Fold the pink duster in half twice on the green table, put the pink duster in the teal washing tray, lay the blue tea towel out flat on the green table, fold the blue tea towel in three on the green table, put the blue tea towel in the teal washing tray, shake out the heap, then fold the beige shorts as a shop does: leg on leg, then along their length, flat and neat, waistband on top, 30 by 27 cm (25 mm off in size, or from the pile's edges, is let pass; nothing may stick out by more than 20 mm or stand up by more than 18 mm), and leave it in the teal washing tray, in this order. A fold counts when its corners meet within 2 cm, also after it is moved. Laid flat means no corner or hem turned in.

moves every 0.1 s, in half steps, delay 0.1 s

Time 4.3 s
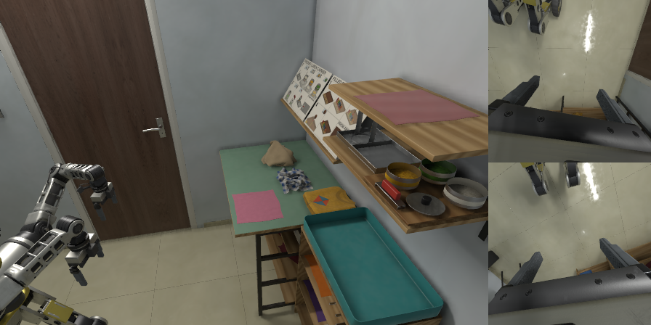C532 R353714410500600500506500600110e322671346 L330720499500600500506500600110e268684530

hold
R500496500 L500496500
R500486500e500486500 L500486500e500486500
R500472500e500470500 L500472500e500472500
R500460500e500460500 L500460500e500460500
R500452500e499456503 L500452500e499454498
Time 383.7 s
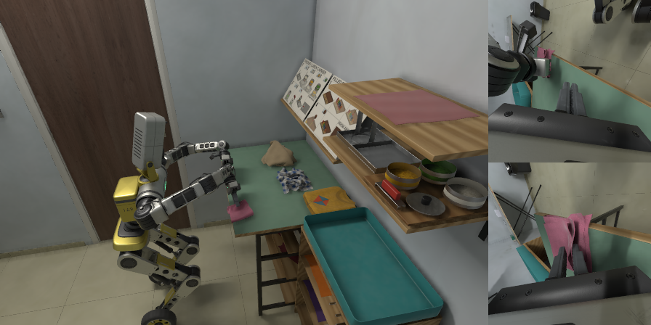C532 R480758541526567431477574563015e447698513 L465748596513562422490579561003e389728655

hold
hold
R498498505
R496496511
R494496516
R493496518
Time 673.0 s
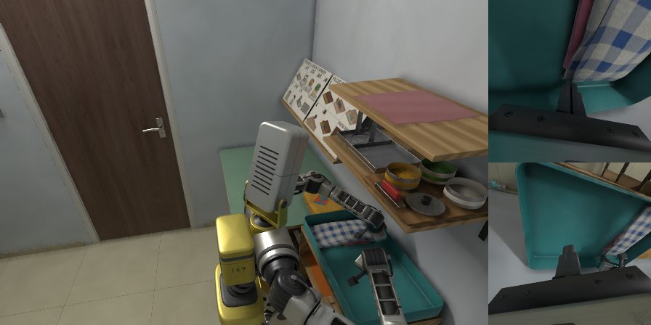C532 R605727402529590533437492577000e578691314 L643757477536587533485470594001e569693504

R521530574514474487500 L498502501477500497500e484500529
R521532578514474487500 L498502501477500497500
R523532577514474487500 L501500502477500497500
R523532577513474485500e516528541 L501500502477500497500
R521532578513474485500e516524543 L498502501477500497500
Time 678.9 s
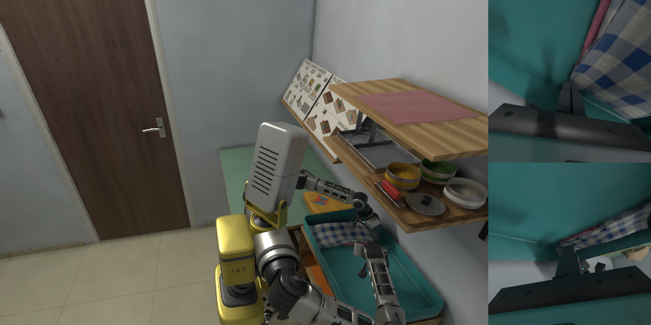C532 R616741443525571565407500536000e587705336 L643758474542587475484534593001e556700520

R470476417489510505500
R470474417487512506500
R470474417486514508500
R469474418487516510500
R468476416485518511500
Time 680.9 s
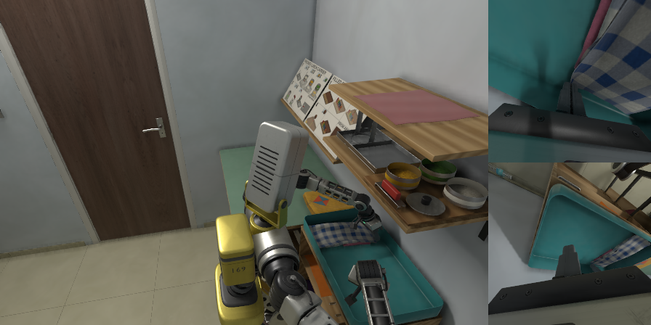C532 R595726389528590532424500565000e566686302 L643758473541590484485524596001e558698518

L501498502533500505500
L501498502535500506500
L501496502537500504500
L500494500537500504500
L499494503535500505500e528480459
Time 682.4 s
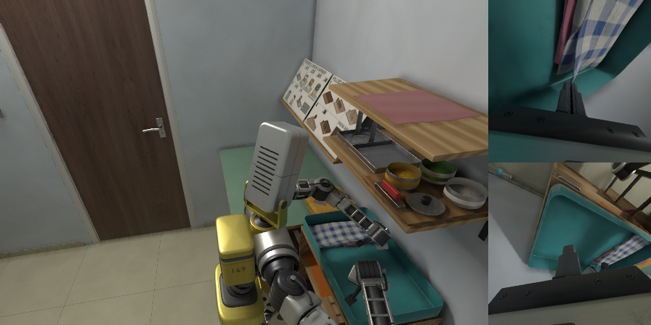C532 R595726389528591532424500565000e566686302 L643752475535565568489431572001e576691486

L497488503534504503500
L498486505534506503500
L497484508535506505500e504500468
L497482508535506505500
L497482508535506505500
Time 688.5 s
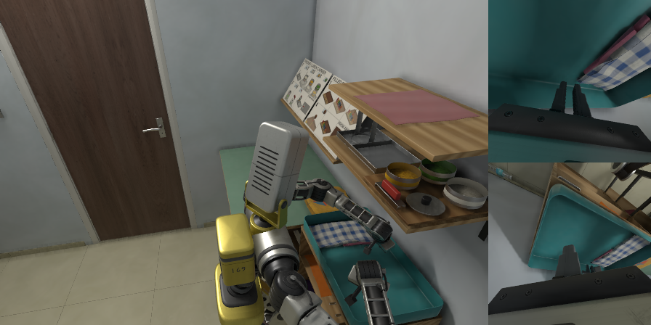C532 R595726389528590532424500565000e566686301 L639751462531585543455474585013e574695491

L499498498495498498500
L500500500
hold
hold
L494494507496504502500
L489486516493508503500
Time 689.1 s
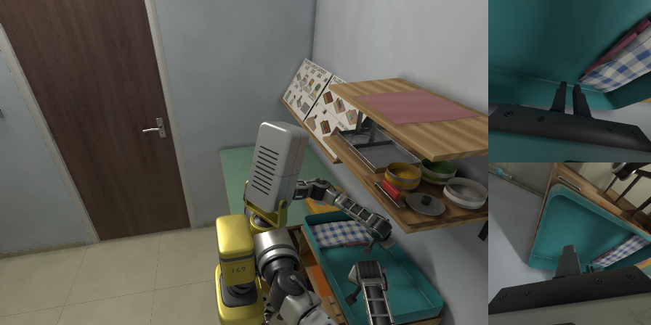C532 R595726389528590532424500565000e566686302 L639750461531586540454477586013e573695492

L484480524486512504500
L480480528485516505500
L477478536483518505500
L475476539481518506500
L477478543483516507500
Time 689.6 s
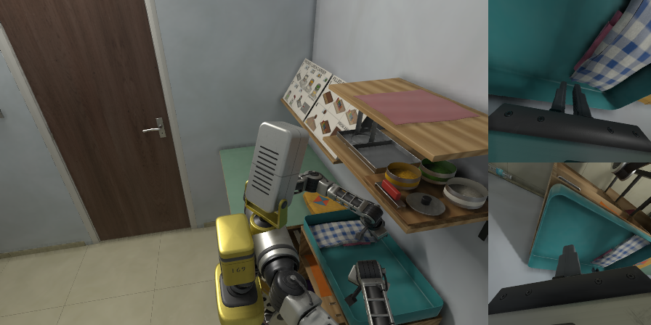C532 R595726389528590532424500565000e566686301 L634745468532591525466486593013e567693507

L479482546488514507500
L479484548491512508500
L479484548491510508500e467486540
L482486545491508508500e469486535
L486490539492508508500
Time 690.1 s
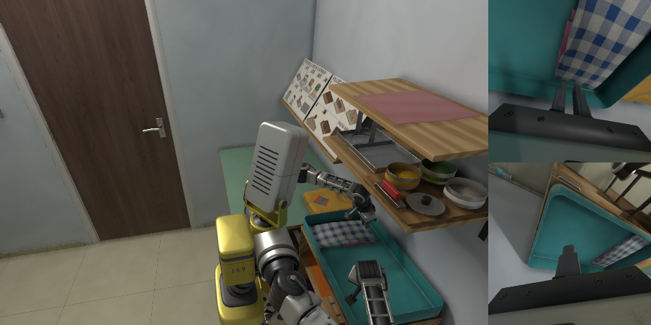C532 R595726389528590532424500565000e566686301 L628740481528595510479496598013e557691521

L491494530493506505500
L492496523497504503500
L497498512499502503500
hold
hold
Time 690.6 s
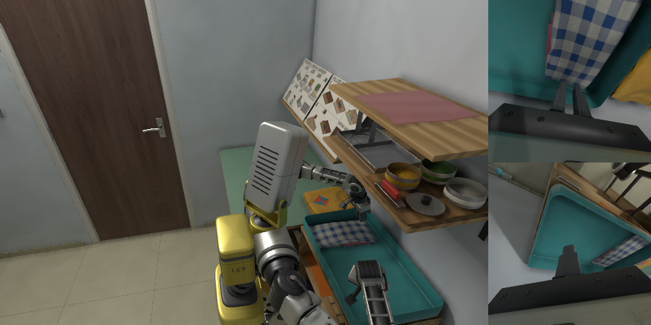C532 R595726389528590532424500565000e566686301 L626738488524597504484500599013e553689526

L500500500
hold
hold
L481490497500504504500
L462480493500506509500
L445472489498508512500
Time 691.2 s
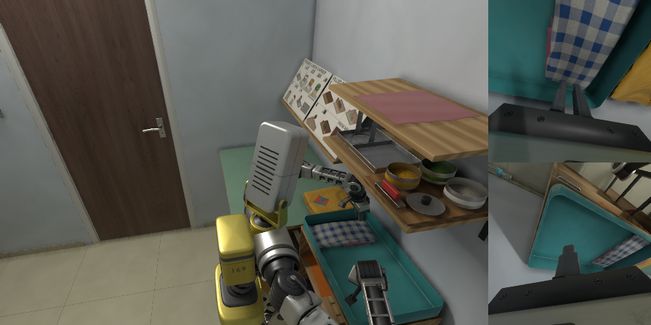C532 R595726389528591532424500565000e566686302 L623737488522598503486500599013e552689526

L434468483500510515500
L422466481500512515500
L416466478498512516500
L413468476498510516500e482482514
L415470474499508513500e482478514
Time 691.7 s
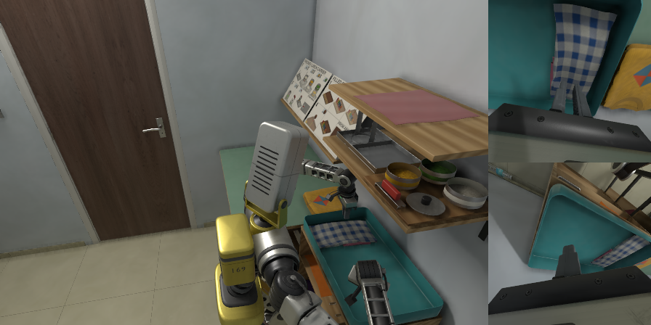C532 R595726389528590532424500565000e566686302 L603728483509600501496499600013e547686531

L422476475498506512500e483490512
L431482477498504510500e488494507
L446486482499504507500
L461490486501504506500
L481494491
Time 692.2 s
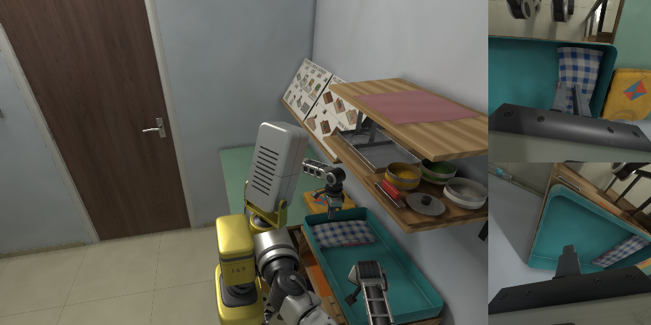C532 R595726389528591532424500565000e566686302 L585722477501600500501500600013e543683534

hold
hold
hold
B498500500
B491500500
L498500501 B481500500
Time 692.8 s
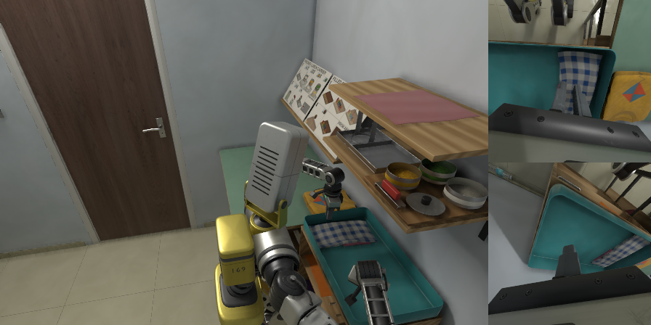C532 R595726389528591532424500565000e566686301 L583722476500600500501500600013e543682534

B470500500
B461500500
B453500500
B446500500
B440500500
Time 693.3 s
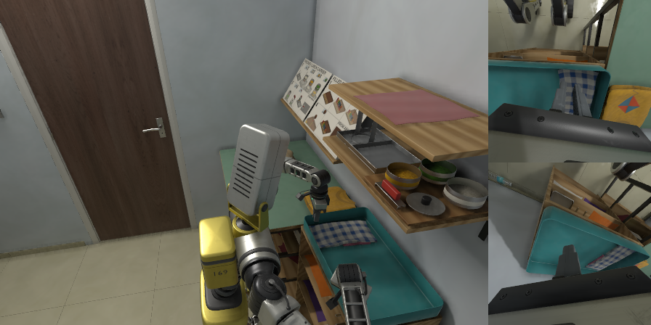C532 R578726387528591532424500565000e549686299 L566722473500600500501500600013e526682531

B436500500
B434500500
B433500500
B434500500
B436500500
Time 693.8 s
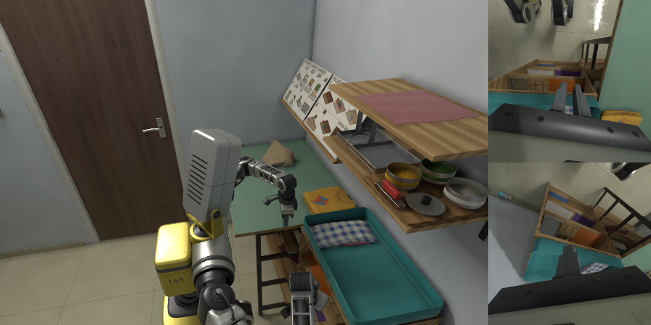C532 R543726381528590532424500565000e514686293 L531722468500600500501500600013e491682525

B439500500
B444500500
B450500500
B458500500
B467500500
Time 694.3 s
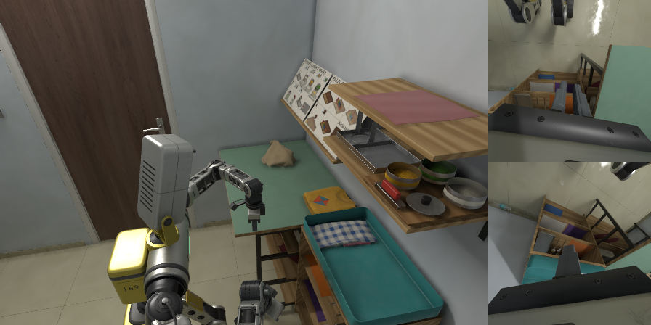C532 R511725376528590532424500565000e482686288 L499722462500600500501500600013e459682520

B476500500
B486500500
B495500501
B500500505
B501500511
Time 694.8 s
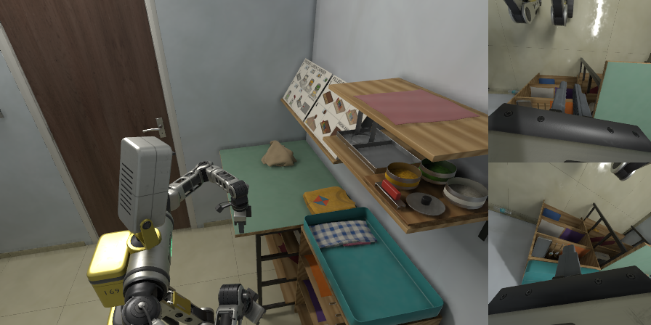C532 R499725374528590532424500565000e471686286 L488722461500600500501500600013e447682518

B500500519
B499500527
B499500534
B500500540
B500500546
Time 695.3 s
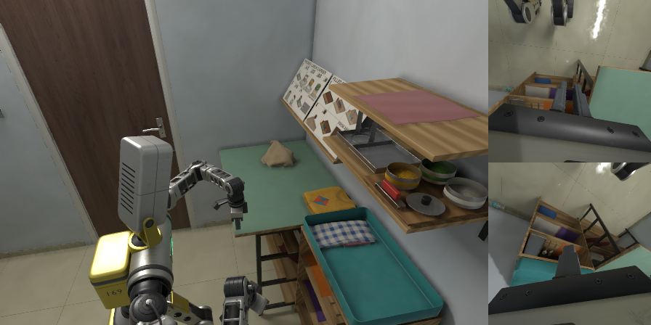C532 R501726382525590534419500559000e480686292 L482722467500600500493500600013e438682521

R501500502 B500500552
L498500501 B500500557
B500500562
B500500567
B500500572
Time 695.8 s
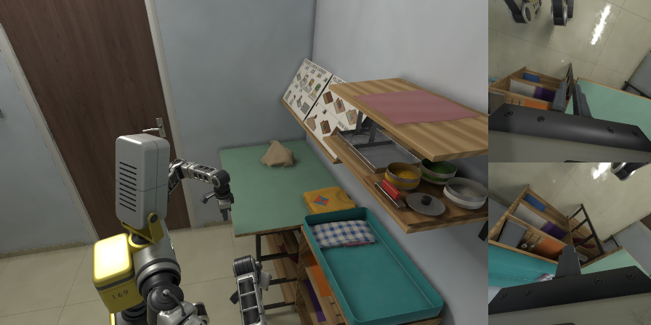C532 R503726402517591539409500541000e500686310 L467722482500600500473500596013e412682526

B500500575
R498500501 L498500501 B500500578
B500500580
B500500581
L500500500500498500500 B500500582
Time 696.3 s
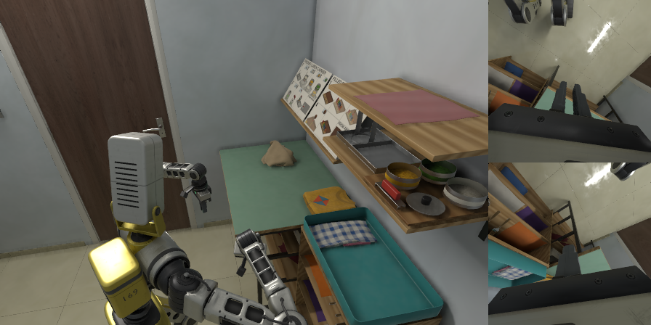C532 R497726430505591542401500513000e522686341 L440722496500600500446500584013e374682522

B500500583
B500500583
B500500582
B500500580
B500500578
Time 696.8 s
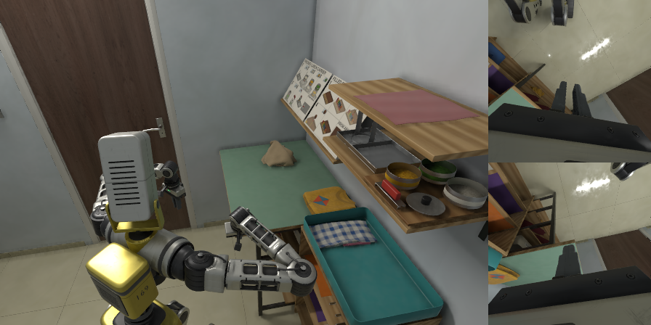C532 R483726457492591542402500481000e534686380 L408722502500600500422500563013e337682506

B500500575
B500500572
B500500567
B500500563
B500500558
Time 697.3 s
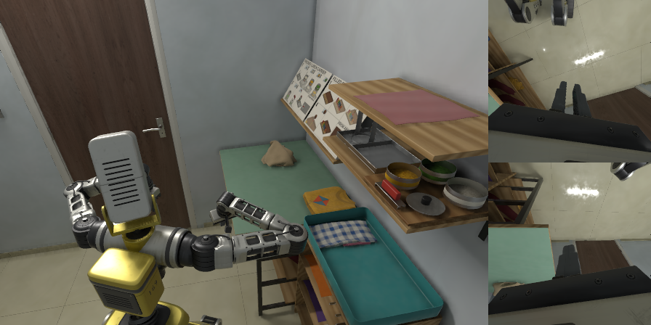C532 R463726477481591538411500455000e534686417 L378722498500600500408500538013e310682483

B500500552
L501500502 B500500546
R502500499 B500500540
B500500534
L502500499500502500500 B500500527
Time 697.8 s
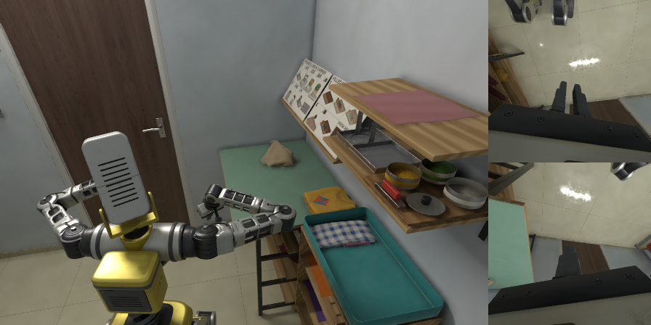C532 R447726486474591533421500438000e528686441 L360722492500600500402500520013e295682463

B500500520
B500500512
R502500499 B500500505
B504500501
B512500500
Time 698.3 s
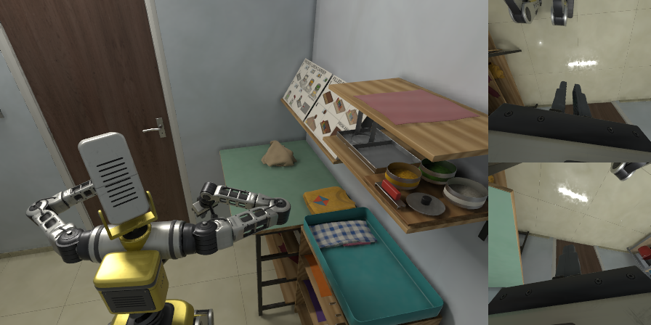C532 R441726489472591532426500433000e525686449 L354722488500600500401500514013e291682456

B523500500
L502502504 B533500500
B541500500
B548500501
B554500501
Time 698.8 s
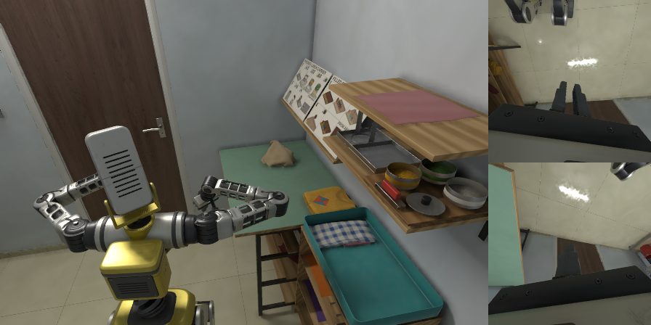C532 R441726502472590532426500433000e524686463 L354722502500600500401500514013e291683470

B560500500
B564500500
B566500501
B567500501
B568500500
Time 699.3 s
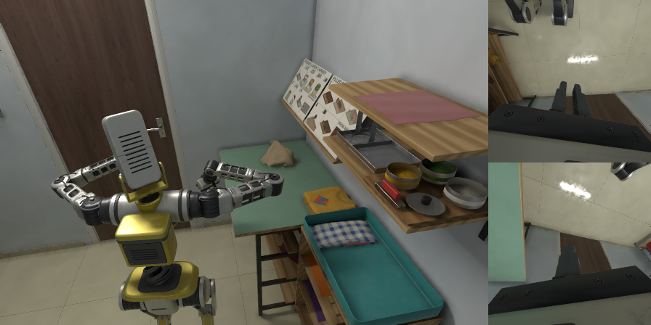C532 R440726536472591532426500433000e523686496 L352722535500600500401500514013e290683503

B566500500
B563500501
B559500501
R500500500 B553500500
B546500500
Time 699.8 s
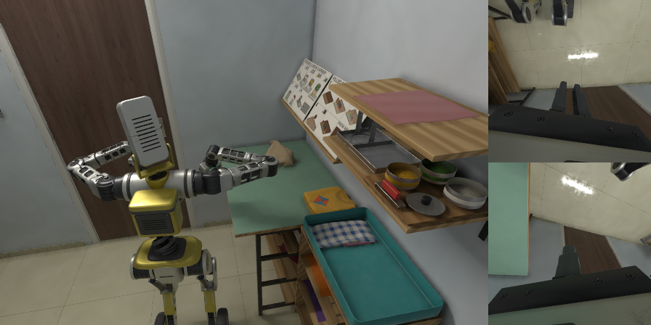C532 R438726572471591531426500433000e522686532 L351722571500600500401500514013e288683538

B539500500
B530500500
B521500500
B511500501
B504500499
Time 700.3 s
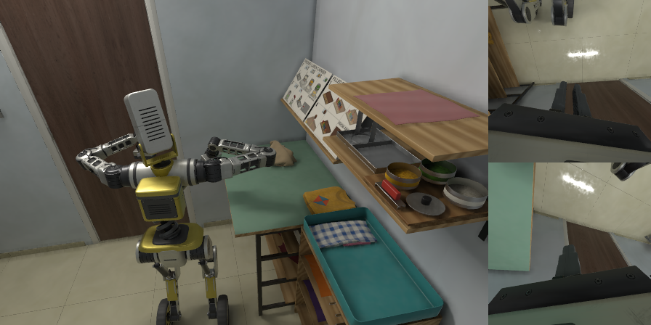C532 R438726592471591531426500433000e521686552 L350722591500600500401500514013e288683558

B502500494
B504500486
B506500477
B509500470
R502500499 B512500463
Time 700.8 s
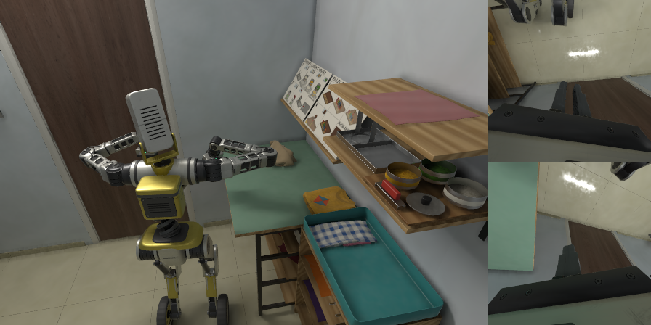C532 R441726592473591533423500436000e523686549 L354722595500600500402500518013e290683564

L501500502 B514500456
B515499449
B517499443
R502500499 B518499437
B520499432
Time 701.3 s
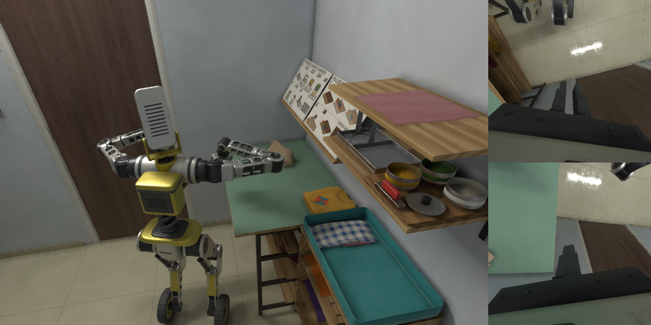C532 R457726591479590537413500450000e530686535 L371722609500600500406500535013e303683591

L502500499 B521498428
B522498425
B523498423
B523499420
B523499418
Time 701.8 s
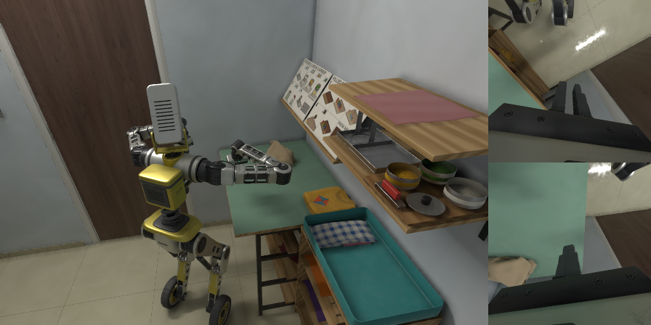C532 R481726584490590541403500476000e536686509 L404722625500600500419500559013e333683626

B524498418
B524498419
B524498419
B523498421
B522498423
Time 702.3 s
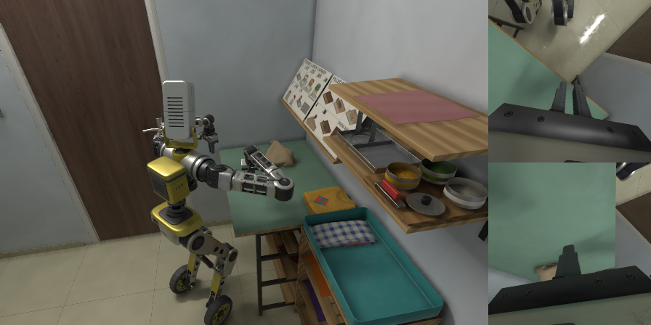C532 R504726569503590542400500507000e533686481 L443722632500600500442500581013e377683654

B521499427
B520499431
B519499435
B518499440
B516499446
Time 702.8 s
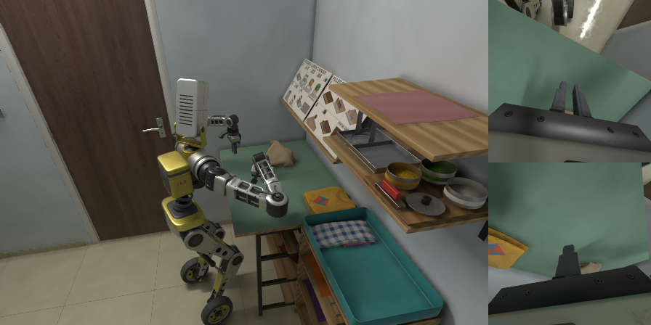C532 R520726550515590540406500534000e523686457 L478722627500600500466500594013e421683667

B514499453
B512500460
L498500501 B510500467
B507500474
B505500482
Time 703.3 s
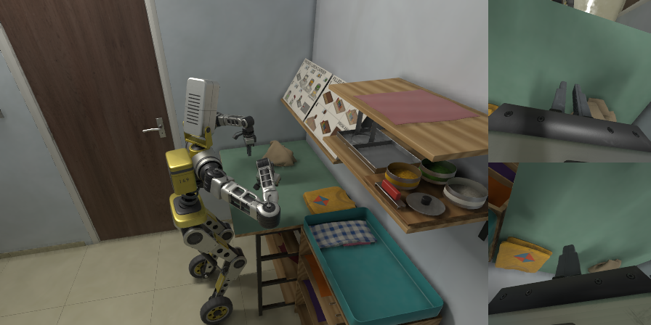C532 R527726536521590537413500550000e515686444 L499722619500600500483500598013e449683668

R499500503 B503500490
L499500503
hold
hold
hold
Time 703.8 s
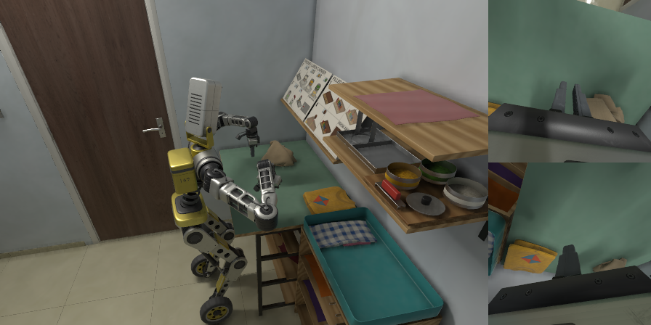C532 R528726533523590536415500553000e513686442 L503722617500600500486500599013e455683668

hold
L509490516501500497507
L518480531503500497518
L525472548504500494500
L532468558503500492513
